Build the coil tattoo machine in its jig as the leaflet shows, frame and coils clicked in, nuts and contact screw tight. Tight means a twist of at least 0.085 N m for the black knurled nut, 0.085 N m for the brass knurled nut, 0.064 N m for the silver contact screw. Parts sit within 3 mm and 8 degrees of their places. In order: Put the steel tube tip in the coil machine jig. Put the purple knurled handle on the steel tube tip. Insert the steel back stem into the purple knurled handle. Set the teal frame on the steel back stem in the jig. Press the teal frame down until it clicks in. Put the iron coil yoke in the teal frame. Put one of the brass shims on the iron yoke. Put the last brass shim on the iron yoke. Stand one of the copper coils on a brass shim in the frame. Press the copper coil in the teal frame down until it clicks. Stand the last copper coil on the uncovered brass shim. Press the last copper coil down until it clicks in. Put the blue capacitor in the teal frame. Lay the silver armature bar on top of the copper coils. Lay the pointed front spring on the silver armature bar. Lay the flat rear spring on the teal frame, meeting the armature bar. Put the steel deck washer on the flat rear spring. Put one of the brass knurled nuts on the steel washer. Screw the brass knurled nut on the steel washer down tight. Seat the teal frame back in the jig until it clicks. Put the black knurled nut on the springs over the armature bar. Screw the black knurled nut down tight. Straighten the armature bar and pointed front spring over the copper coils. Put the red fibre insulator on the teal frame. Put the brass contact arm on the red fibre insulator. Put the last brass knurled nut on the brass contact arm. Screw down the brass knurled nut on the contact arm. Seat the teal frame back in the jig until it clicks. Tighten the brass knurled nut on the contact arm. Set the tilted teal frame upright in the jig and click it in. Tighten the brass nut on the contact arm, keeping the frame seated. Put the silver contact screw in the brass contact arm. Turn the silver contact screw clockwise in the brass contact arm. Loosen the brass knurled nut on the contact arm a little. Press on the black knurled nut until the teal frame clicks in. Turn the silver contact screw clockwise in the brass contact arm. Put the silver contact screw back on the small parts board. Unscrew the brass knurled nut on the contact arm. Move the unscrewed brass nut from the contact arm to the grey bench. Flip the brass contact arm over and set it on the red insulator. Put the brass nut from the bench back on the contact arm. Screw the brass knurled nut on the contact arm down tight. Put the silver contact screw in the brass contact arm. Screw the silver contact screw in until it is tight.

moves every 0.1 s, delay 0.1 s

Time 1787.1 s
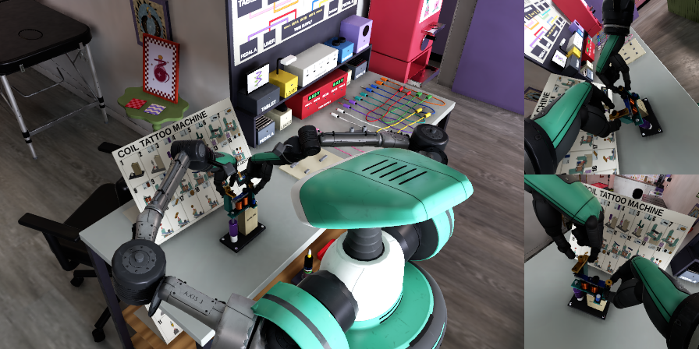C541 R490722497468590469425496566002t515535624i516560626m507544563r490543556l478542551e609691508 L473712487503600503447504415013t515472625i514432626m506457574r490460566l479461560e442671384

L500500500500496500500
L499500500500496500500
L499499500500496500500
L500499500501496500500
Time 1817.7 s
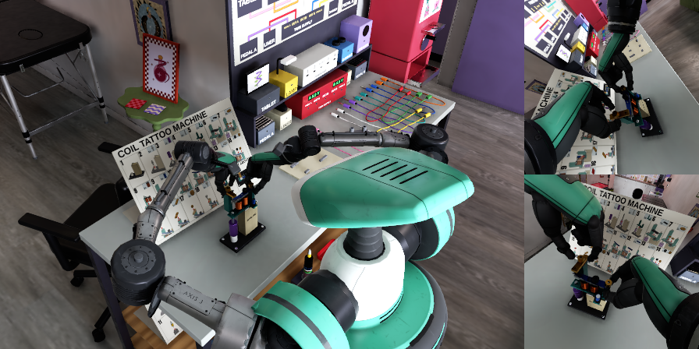C541 R490722497468590469425496566003t516535624i517560626m507544563r490543556l478542551e609691508 L473712487502600503454504411012t515473624i515434625m506457574r490460566l479461560e442670384

L499499500500496500500
L500499499500496500500
L500500499500496500500
L500500499500496500500e501494498
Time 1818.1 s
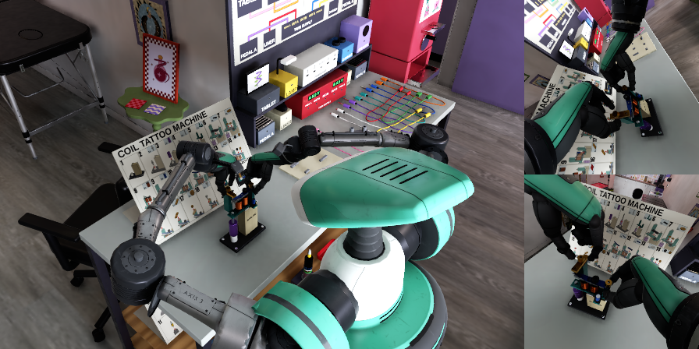C541 R490722497468590469425496566003t516535624i517560626m507544563r490543556l478542551e609691508 L473712487502600503459503409012t515473624i515434625m506457574r490460566l479461560e442669383

L499500500500496500500e501493496
L499499499500496500500
L499500499500496500500
L500498500501496500500
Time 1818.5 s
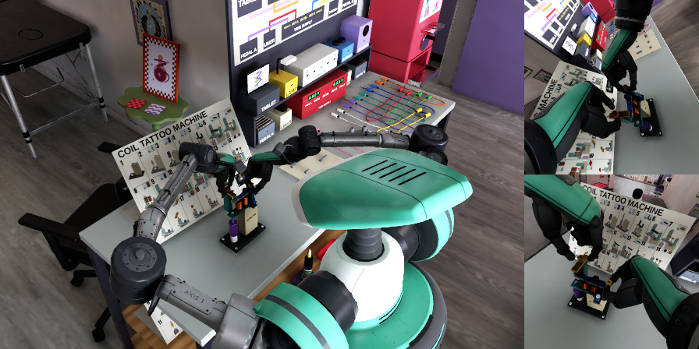C541 R490722497468590469425496566003t516535624i517560626m507544563r490543556l478542551e609691508 L473712487501600503464503407012t515473624i515434625m506457574r490460566l479461560e442667382

L500500500500496500500
L500500499500497500500
hold
hold
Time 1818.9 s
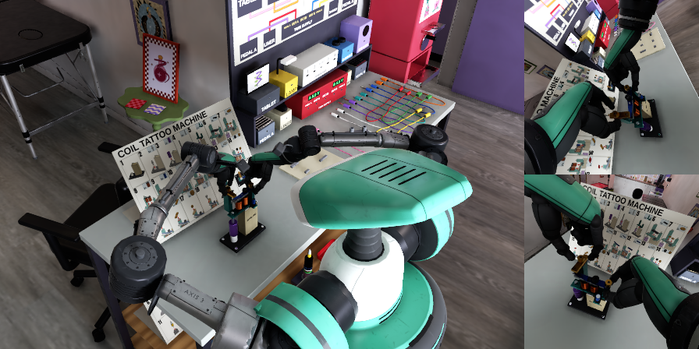C541 R490722497468590469425496566003t516535624i517560626m507544563r490543556l478542551e609691508 L473712487501600503469504405012t515473624i515434625m506457574r490460566l479461560e442666382

hold
L500499499
hold
hold
L500500499
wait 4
L500500499
hold
hold
hold
Lt499496500i500505500
hold
Li501505500
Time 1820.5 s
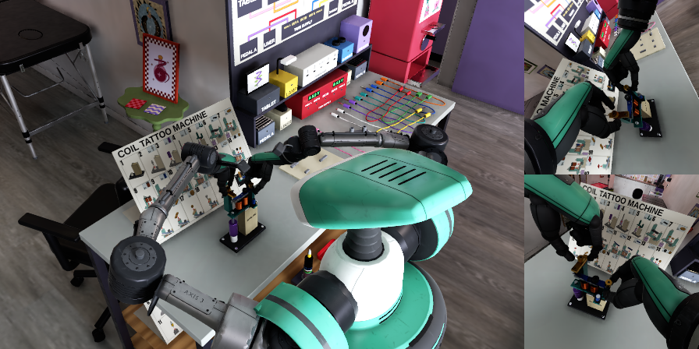C541 R490722497468590469425496566003t516535624i517560626m507544563r490543556l478542551e609691508 L473712487501600503469504405011t515472624i515435625m506457574r490460566l479461560e442666381

Lt500497500i501505500
Lt500497500i500505500
Lt500497500i500503500
Lt500497500i500500499
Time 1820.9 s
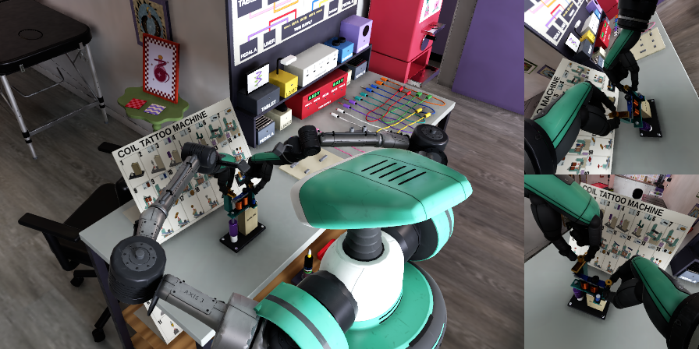C541 R490722497468590469425496566003t516535624i517560626m507544563r490543556l478542551e609691508 L473712487501600504469504405004t515468624i516441626m506457574r490460566l479461560e442666381

L500500499i501505498m500500499
Lt501494498i502510497m500500497r500500497l501499498
Lt501493497i502511497
Lm500500497r500500497l501500497
Lt501493498m500500497r500500497l501500497
Lm500500497r500500497
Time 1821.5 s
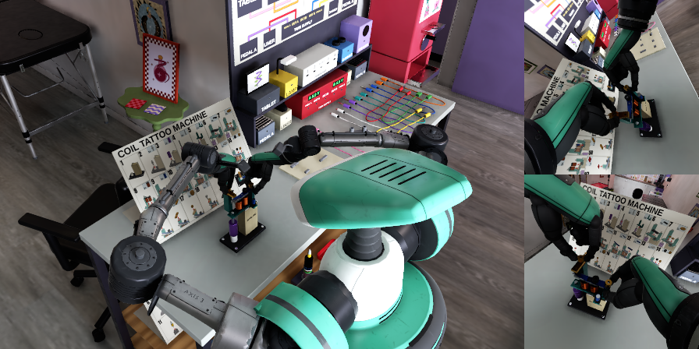C541 R490722497468590469425496566003t516535624i517560626m507544563r490543556l478542551e609691508 L473712487501600504469504405002t515467623i516442625m506457571r490460563l479461557e442666382

Lm500500497r500500497l500500498
Lm500500497r500500497l500500498
hold
Lm500500497r500499497l500499498
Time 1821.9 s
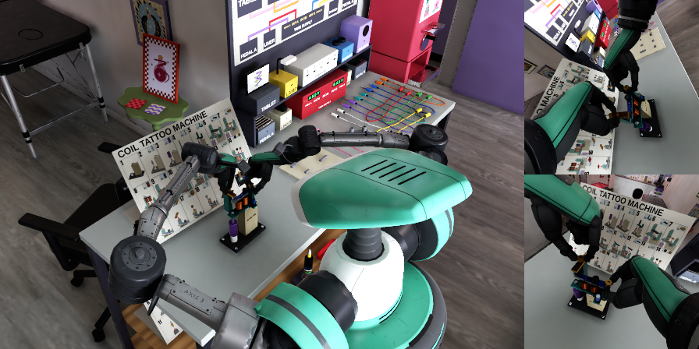C541 R490722497468590469425496566003t516535624i517560626m507544563r490543556l478542551e609691508 L473712487501600504469504405002t515467624i516442625m507456567r490460559l479461554e442666382

hold
Lm500500497l500499498
Lt502490497i502512496m500499498r500499499l500499499
Lt503481493i504521491m500499500r499498500l500499500
Lt504472488i505530485m500499500
Lt504472488r500499499
L501499499m500500499r500499499l500500499
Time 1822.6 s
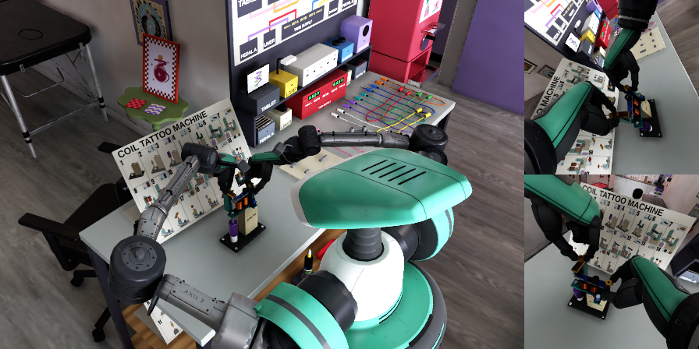C541 R490722497468590469425496566003t516535624i517560626m507544563r490543556l478542551e609691508 L473712487501600504469504405001t515465623i516443625m507455564r490458557l478459552e442666381

hold
Lm500500499
hold
hold
hold
L502499498
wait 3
L500499499
hold
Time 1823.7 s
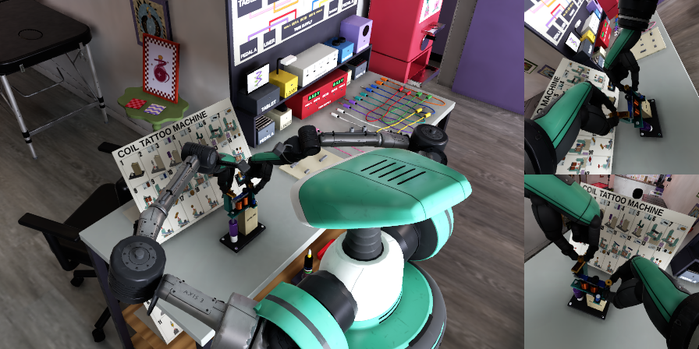C541 R490722497469590469425497566003t516534625i517560626m507544563r490543556l478542551e609691508 L473712487501600504469504405001t514465623i516443625m507455563r490457556l478459551e442666381

hold
Lt506472488
L500499499
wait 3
Lt503480492i503521491
Lt501494498i501506498
Lt500501500i499500500
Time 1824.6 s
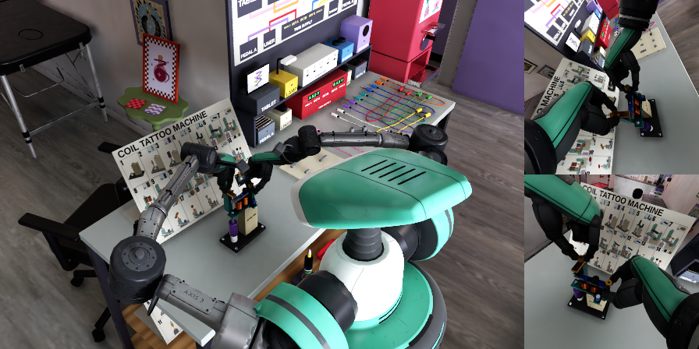C541 R490722497468590469425496566003t516535625i517560626m507544563r490543556l478542551e609691508 L473712487501600504469504405001t515465624i519443626m507455563r490457556l478459551e442666382

Lt500501500i498499500
R499499499 Lt500501500i499499500
Lt500502499i499498499
Lt501505500i499494499m500500502r500501502l500500501
Lt501505500i499493499m500501505r500502503
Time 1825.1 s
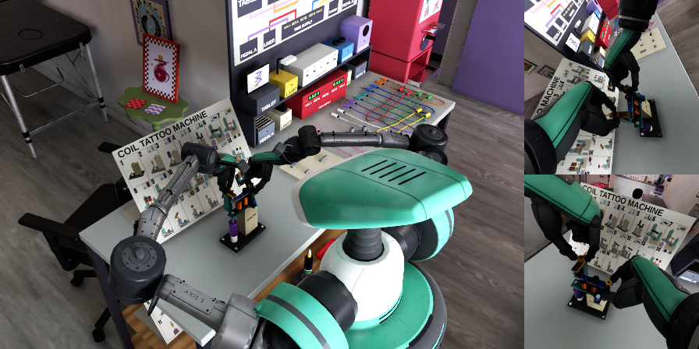C541 R490722497468590469425496566003t516535624i517560626m507544563r490543556l478542551e609691508 L473712487501600503469504405006t515468624i516440626m507455563r490457556l478459551e442666382

Lt500503501i499495500m500501504r500503504l501502505
Lm500501507r500501506l501501503
Lm500500504l501501506
Li500501500m499499504r500500504
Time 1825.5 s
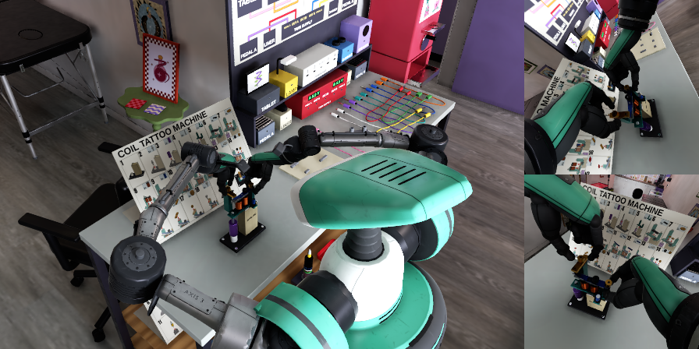C541 R490722497468590469425496566003t516535624i517560626m507544563r490543556l478542551e609691508 L473712487501600503469504405013t515472624i515433625m507456568r490460561l478460555e442666382

Lm499500502l501501503
Lm500500502r500500502l500500501
Lm500500502l500500501
Lm500500502r500500501
L500500499500501500500
L502500498500502500500
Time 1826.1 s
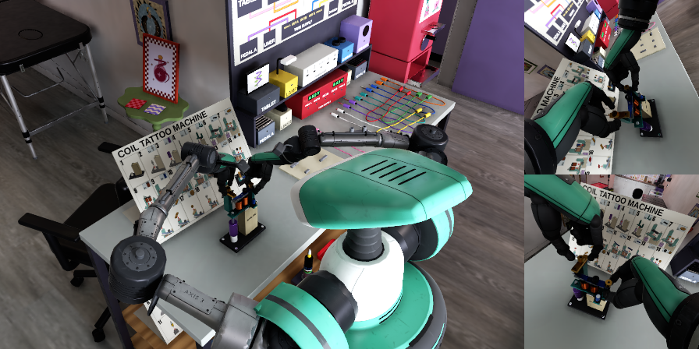C541 R490722497468590469425496566003t516535624i517560626m507544563r490543556l478542551e609691508 L473712487501600503469504405012t515472624i515434625m506456573r490460566l479461560e442666382

L502500498500503499500
L501499498500503499500
L500500499500503500500
L500500499500503500500
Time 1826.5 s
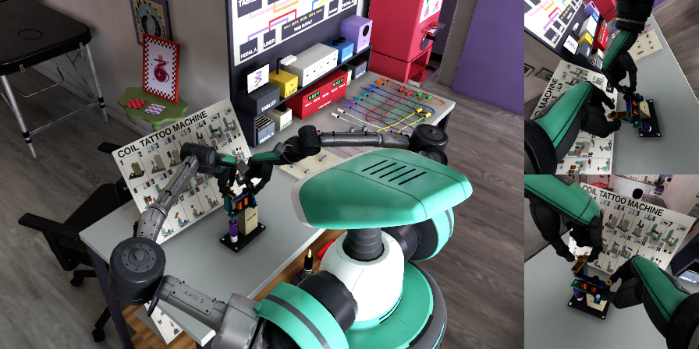C541 R490722497468590469425496566003t516535624i517560626m507544563r490543556l478542551e609691508 L474712487502600503465504406012t515472624i515434625m506457574r490460566l479461560e442667382

L500500499500503500500
L500499499500503500500
hold
hold
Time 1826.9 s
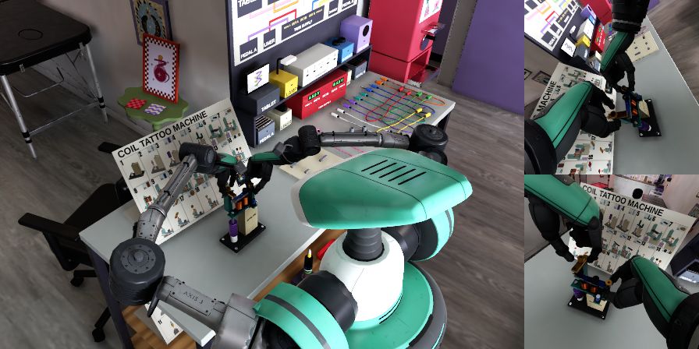C541 R490722497468590469425496566003t516535624i517560626m507544563r490543556l478542551e609691508 L474712486502600503461504408012t515472624i515434625m506457574r490460566l479461560e442668382

L500500500500501500500
L499500500
L498500500
hold
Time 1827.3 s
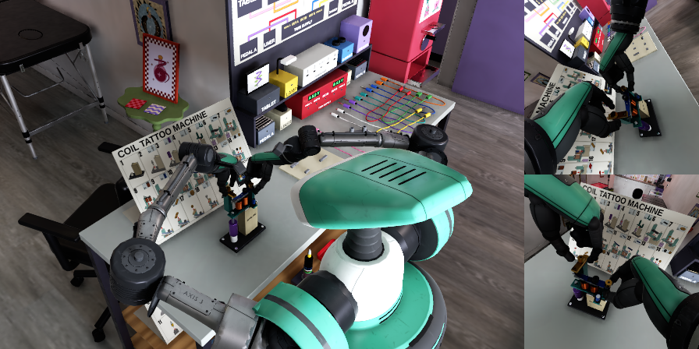C541 R490722497468590469425496566003t516535624i517560626m507544563r490543556l478542551e609691508 L474712487502600503460504408012t515472624i515434625m506457574r490460566l479461560e442668382

hold
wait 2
L499499500
hold
hold
